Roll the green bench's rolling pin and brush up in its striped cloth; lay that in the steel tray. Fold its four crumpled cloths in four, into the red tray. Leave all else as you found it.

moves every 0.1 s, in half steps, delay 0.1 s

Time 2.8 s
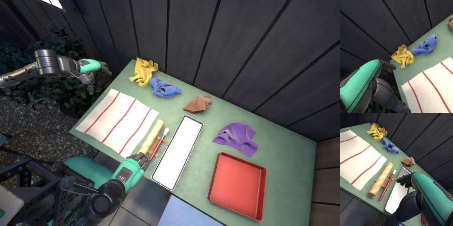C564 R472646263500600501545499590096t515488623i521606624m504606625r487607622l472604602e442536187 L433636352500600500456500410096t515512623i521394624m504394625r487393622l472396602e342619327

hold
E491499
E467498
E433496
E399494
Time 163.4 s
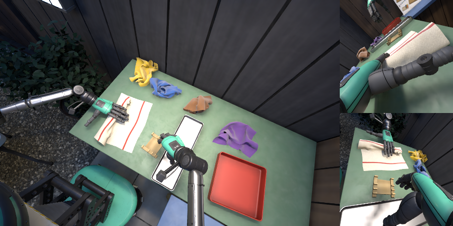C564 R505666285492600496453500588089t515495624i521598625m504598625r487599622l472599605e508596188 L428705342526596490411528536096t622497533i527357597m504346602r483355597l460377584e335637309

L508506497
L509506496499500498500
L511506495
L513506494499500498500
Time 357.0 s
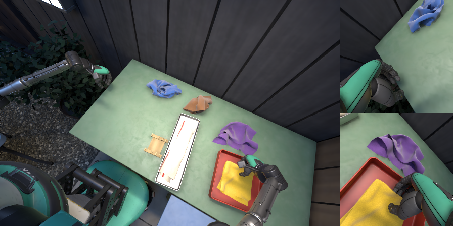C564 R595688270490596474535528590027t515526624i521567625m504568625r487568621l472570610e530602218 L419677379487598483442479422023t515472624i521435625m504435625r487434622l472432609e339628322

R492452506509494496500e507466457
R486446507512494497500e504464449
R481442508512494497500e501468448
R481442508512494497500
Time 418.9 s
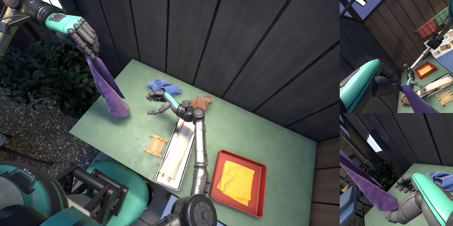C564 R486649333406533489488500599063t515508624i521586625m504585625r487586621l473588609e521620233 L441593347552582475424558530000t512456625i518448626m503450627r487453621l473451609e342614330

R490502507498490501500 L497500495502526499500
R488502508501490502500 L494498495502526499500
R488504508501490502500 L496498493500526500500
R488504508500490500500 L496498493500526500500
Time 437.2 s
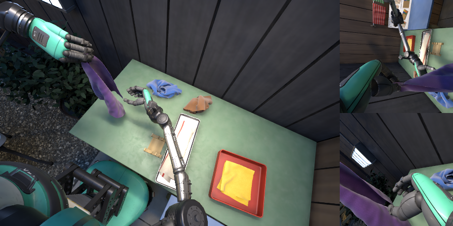C564 R461650345406526521521500598033t515523624i521571625m504571625r487572621l472574609e517629229 L439593343553574541434505575000t511457625i518449626m503450627r487453621l473451609e334605330

hold
hold
hold
hold
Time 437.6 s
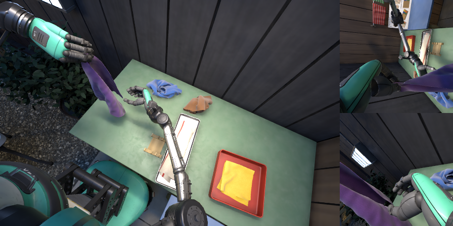C564 R461650345406526521521500598033t515523624i521571625m504571625r487572621l472574609e517629229 L439593343553574541434505575000t511457625i518449626m503450627r487453621l473451609e334605330

hold
hold
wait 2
R496500501500504500500
R493502500500506500500
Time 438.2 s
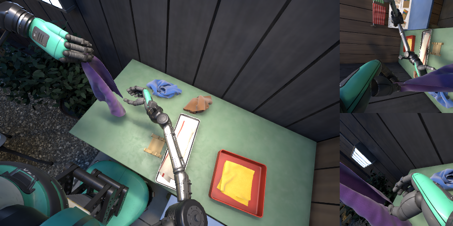C564 R461650345406526521521500598033t515523624i521571625m504571625r487572621l472574609e517629229 L439593343553574541434505575000t511457625i518449626m503450627r487453621l473451609e334605330

R486504500500508500500
R481504501500510500500
R478504503500514500500
R478506503500514500500
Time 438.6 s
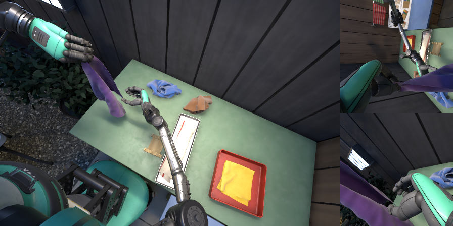C564 R458651346407526527528500596033t515523624i521571625m504571625r487572621l472574609e518628229 L439593343553574541434505575000t511457625i518449626m503450627r487453621l473451609e334605330

R477506506500510500500
R478506507500508500500
R478504507500506500500
R482504505
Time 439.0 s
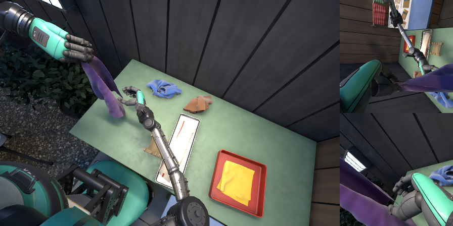C564 R453653347409525534535500594033t515523624i521571625m504571625r487572621l472574609e518627230 L439593343553574541434505575000t511457625i518449626m503450627r487453621l473451609e334605330

R486504505500504500500
R491504504
hold
hold
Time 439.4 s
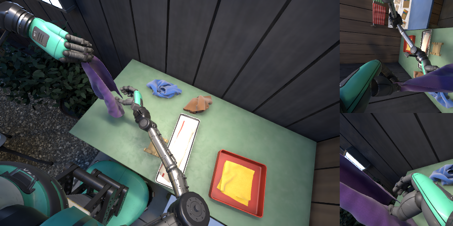C564 R451653348410525536537500593033t515523624i521571625m504571625r487572621l472574609e518625233 L439593343553574541434505575000t511457625i518449626m503450627r487453621l473451609e334605330

R500500500
hold
hold
hold
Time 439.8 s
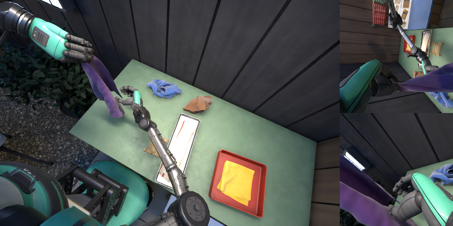C564 R451654348410525536537500593033t515523624i521571625m504571625r487572621l472574609e518625233 L439593343553574541434505575000t511457625i518449626m503450627r487453621l473451609e334605330

hold
hold
hold
hold
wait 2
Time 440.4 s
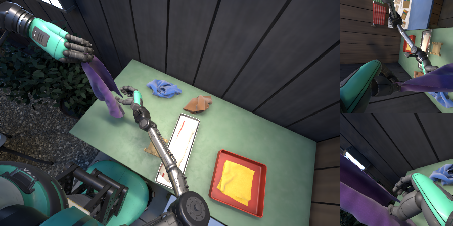C564 R451653348410525536537500593033t515523624i521571625m504571625r487572621l472574609e518625233 L439593343553574541434505575000t511457625i518449626m503450627r487453621l473451609e334605330

hold
hold
hold
hold
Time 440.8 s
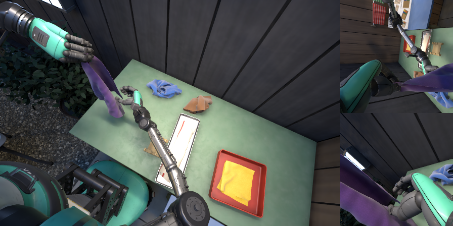C564 R451653348410525536537500593033t515523624i521571625m504571625r487572621l472574609e518625233 L439593343553574541434505575000t511457625i518449626m503450627r487453621l473451609e334605330

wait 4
Rt500504500i500497500m500497500r500496500l500496500
Rt500505500i500496500m500496500r500495500l500495500
Rt500505500i500496500m500496500r500495500l500495500
Rt500504500i500496500m500496500r500495500l500495500
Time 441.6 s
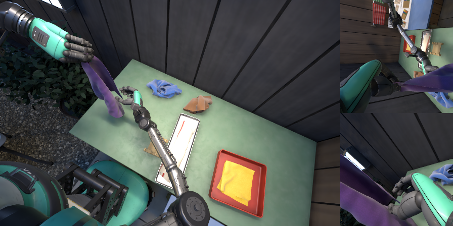C564 R451653348410525536537500593026t515527624i521568625m504568625r487568621l472570609e518625233 L439593343553574541434505575000t511457625i518449626m503450627r487453621l473451609e334605330

Rt500504500i500496500m500496500r500495500l500495500
Rt500504500i500496500m500496500r500495500l500495500
Rt500504500i500496500m500496500r500495500l500495500
Rt500504500i500496500m500496500r500495500l500495500
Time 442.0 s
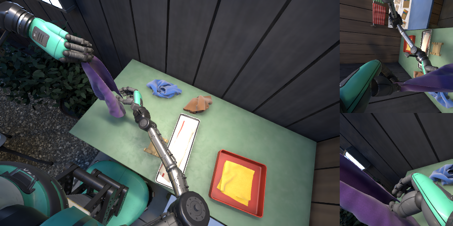C564 R451653348410525536537500593018t515531624i521564625m504564625r487562621l472564609e518625233 L439593343553574541434505575000t511457625i518449626m503450627r487453621l473451609e334605330

Rt500504500i500495500m500496500r500495500l500495500
Rt500504500i500495500m500496500r500495500l500495500
Rt500504500i500495500m500496500r500495500l500495500
Rt500504500i500495500m500495500r500495500l500495500
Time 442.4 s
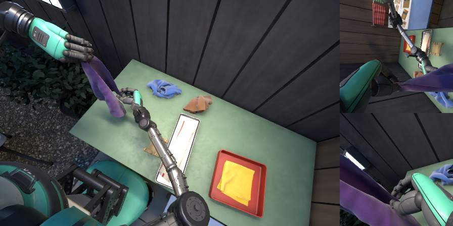C564 R451653348410525536537500593007t515536624i521557625m504558625r487555622l472557609e518625233 L439593343553574541434505575000t511457625i518449626m503450627r487453621l473451609e334605330

Rt500504500i500495500m500495500r500495500l500495500
Rt500505500i500495500m500495500r500495500l500495500
Rt499505500i500494499m500495500r500495500l500496500
Rt500506500i500493499m500495500
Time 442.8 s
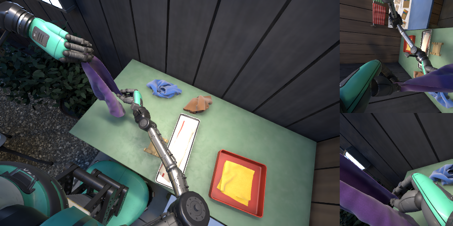C564 R451653348410525536537500593000t515539625i521553626m504553626r487549622l472551609e518625233 L439593343553574541434505575000t511457625i518449626m503450627r487453621l473451609e334605330

Ri500495498
Rt500513495i499492497m500496498
Rt501523491i498488495m501494496
Rt502529489i498486495m501492496
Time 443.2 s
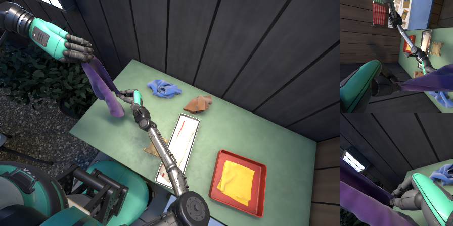C564 R451653348410525536537500593000t515538626i521549625m503550626r487547622l472549609e518625233 L439593343553574541434505575000t511457625i518449626m503450627r487453621l473451609e334605330

hold
hold
hold
hold
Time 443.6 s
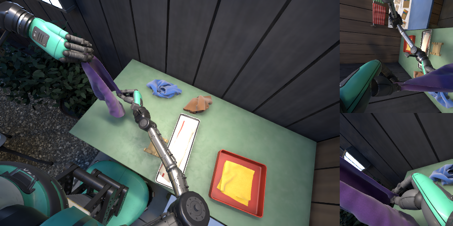C564 R451653348410525536537500593000t516543625i525550626m504550626r487547622l472549609e518625233 L439593343553574541434505575000t511457625i518449626m503450627r487453621l473451609e334605330

hold
hold
hold
hold
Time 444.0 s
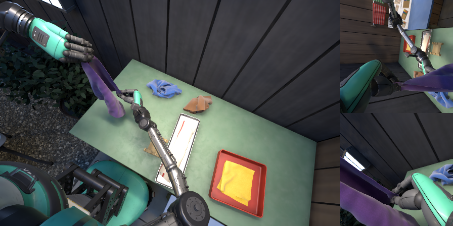C564 R451653348410525536537500593000t516543625i525550626m504550626r487547622l472549609e518625233 L439593343553574541434505575000t511457625i518449626m503450627r487453621l473451609e334605330

hold
hold
hold
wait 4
R503498498499496498500 L498500501
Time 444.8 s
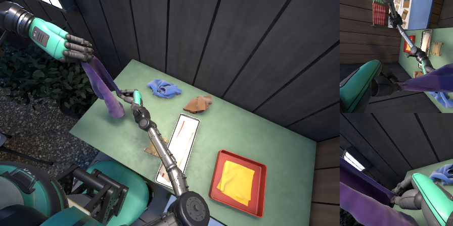C564 R451653348410525536537500593000t516543625i525550626m504550626r487547622l472549609e518625233 L439593343553574541434505575000t511457625i518449626m503450627r487453621l473451609e334605330

R508496497499492496500 L495500503500498500500
R515494497500488493500 L492500506502496499500
R517494496502484492500 L490502507503496501500
R521490495502480489500 L488504508504494499500
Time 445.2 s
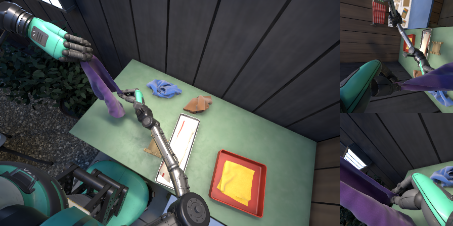C564 R453653348409529530531499595000t516543625i525550626m504550626r487547622l472549609e518625233 L437593344553574543433505574000t511457625i518449626m503450627r487453621l473451609e333605330

R523488494503478486500e503492505 L490506510503494498500
R525484495503476486500e506486508 L488506511503492498500
R523486494503476486500e505486511 L488508511503492501500
R523484494501476487500 L488508511503492501500
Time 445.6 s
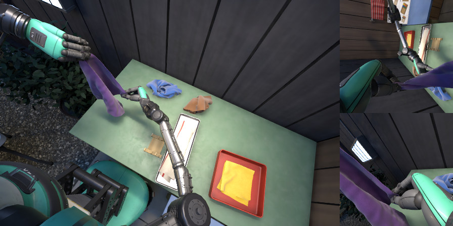C564 R457651346408537516515495599000t516544625i525550626m504550626r487547622l472549609e519625233 L435594347551572547429504571000t512457625i518449626m503450627r487453621l473451609e329605328

R523484494501478487500 L490508510503494498500
R524482493504482485500 L490508510503494498500
R523482491505486482500 L489510512503492498500
R523480491507494478500 L489510512504492499500
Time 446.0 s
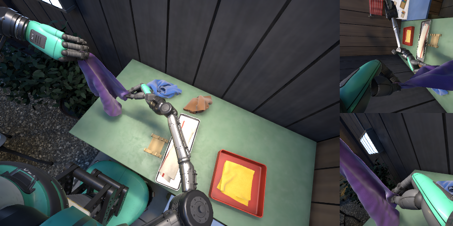C564 R462648344411546504500492600000t516544625i525551626m504550626r487547622l472549609e520622235 L433596349549571551426503567000t512457625i518449626m503450627r487453621l473451609e326606327

R522480490508500476500 L489512512504492499500
R521478488509502474500 L490514510503492498500
R521476488509504474500 L490516510503492498500
R519474489509504474500 L491514511504492499500
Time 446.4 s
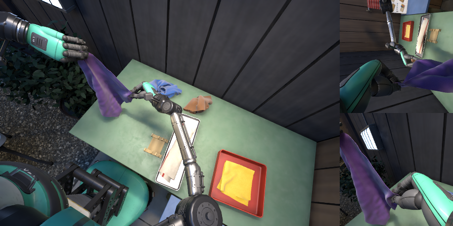C564 R467644342421561506498487599000t515544625i525551626m504550626r487547622l472549609e523616233 L430599352547569556422502563000t512457625i518449626m503450627r487453621l473451609e322606324

R519476489509504474500 L492516510504492499500
R518476490509504474500 L493516512504492499500
R518476490508506476500 L495516511503492498500
R516476492506510477500 L494514509503492498500
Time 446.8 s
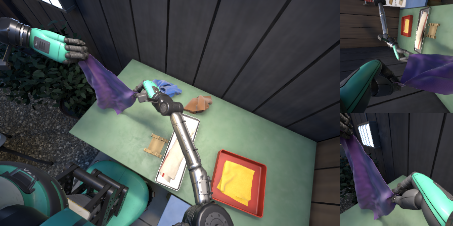C564 R471640340433573513499481598000t515545625i525551626m504550626r487547622l472549609e527608229 L429602354544567560419501558000t512457625i518449626m503450627r487453621l473451609e319606322

R515478490506512477500 L494516509503492498500
R512478489505512475500 L496516508504492499500
R513476491505512475500e508468487 L496516508504492499500
R513476494506512477500 L496516508504492499500
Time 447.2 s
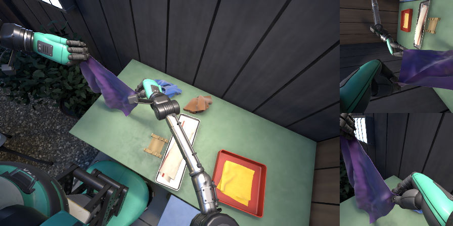C564 R475635339448583521503477597000t516545625i525551626m504549626r487547622l472549609e529602225 L428605356541565564415500553000t512457625i518449626m503450627r487453621l473451609e316606320

R512478492506512477500 L498516508503492498500
R510478493506512477500 L500518507503494498500
R510474493506512477500 L500518507503494498500
R508474494505514475500 L500518507504492499500
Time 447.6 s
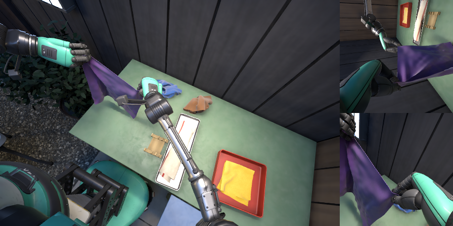C564 R478631337465589529508472596000t516545625i525551626m504549626r487547622l472549609e530598223 L427609358538563568413500549000t512457625i518449626m503450627r487453621l473451609e314607319

R508474494503514476500 L502518506504492499500
R508474494501516477500 L502518506503492498500
R508474494503516479500 L502520506503492498500
R505474494504516478500 L503522508503492498500
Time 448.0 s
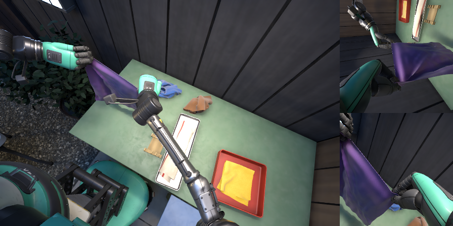C564 R480626336483593533513469594000t516545625i525551626m504549626r487547622l472549609e530596224 L428613360535561571410500544000t512457625i518449626m503450627r487453621l473451609e314607318

R504474495503514476500 L503522508504492499500
R505474497503514479500 L502518506504492499500
R505478497500512483500 L502516503503494498500
R503482498501510487500 L502512503502496499500
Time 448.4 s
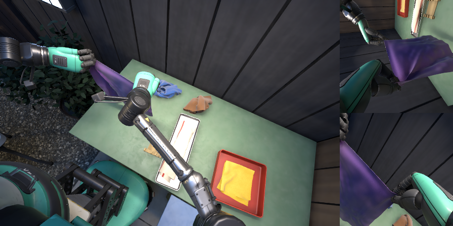C564 R482621336499593536517464592000t516545625i526551626m504549626r487547622l472549609e530595227 L428617361532559575408500539000t512457625i518449626m503450627r487453621l473451609e314609317

R501488497500506490500 L502510503502496499500
hold
R502498499
hold
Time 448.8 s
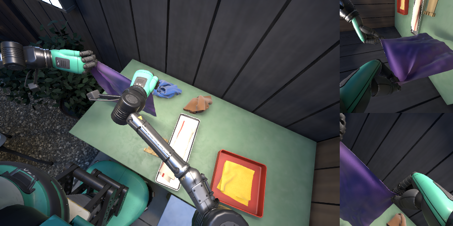C564 R482619335508593536519463591000t516545625i526552626m504549626r487547622l472549609e530594230 L429619362531557576407500537000t512457625i518449626m503450627r487453621l473451609e314611317

hold
hold
hold
hold
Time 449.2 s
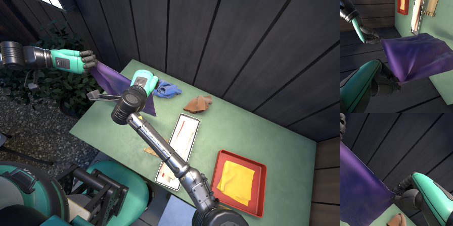C564 R483619335508593536519463591000t516545625i526552626m504549626r487547622l472549609e530594230 L429619362531557576407500537000t512457625i518449626m503450627r487453621l473451609e314611317

hold
hold
hold
hold
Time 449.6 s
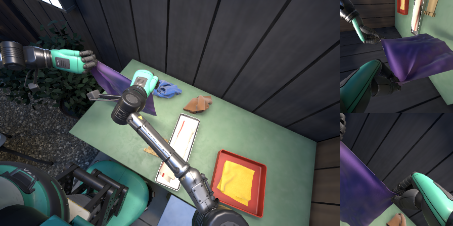C564 R483619335508593536519463591000t516545625i526552626m504549626r487547622l472549609e530594230 L429619362531557576407500537000t512457625i518449626m503450627r487453621l473451609e314611317

hold
hold
hold
hold
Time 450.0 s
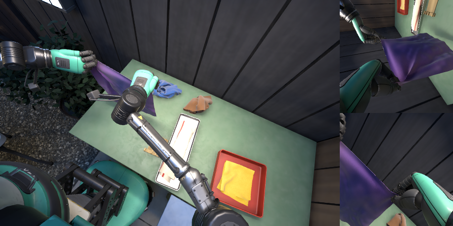C564 R483619335508593536519463591000t516545625i526552626m504549626r487547622l472549609e530594230 L429619362531557576407500537000t512457625i518449626m503450627r487453621l473451609e314611317

hold
hold
R503500505 L502500506
R505500511 L505500511
R508500519498500501500 L509502520503500501500
